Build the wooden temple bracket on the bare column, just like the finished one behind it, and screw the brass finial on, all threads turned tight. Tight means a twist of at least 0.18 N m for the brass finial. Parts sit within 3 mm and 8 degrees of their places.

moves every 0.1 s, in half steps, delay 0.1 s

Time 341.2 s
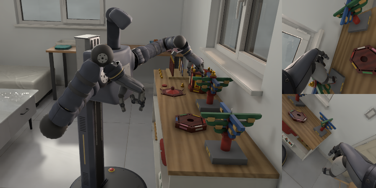C520 R493590460500600500598500521029t515516625i515577626m507543574r490540566l478539559e424605450 L581600615516596524415501553044t515494625i515413625m506457574r490460566l479461559e540570695

L483510608498470504500
L483512608496470502500
L483516606496470502500
L483518606496470502500
L483520606496470502500e410560527
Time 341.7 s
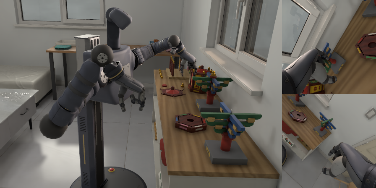C520 R493590460500600500598500521029t515516625i515577626m507543574r490540566l478539559e424605450 L576604644507597522404501527044t515494625i515412625m506457574r490460566l479461559e516584709

L483524606496468502500
L485526606496470502500
L483528606496470502500
L483530604496470500500e418546497
L483532602496470500500e422544493
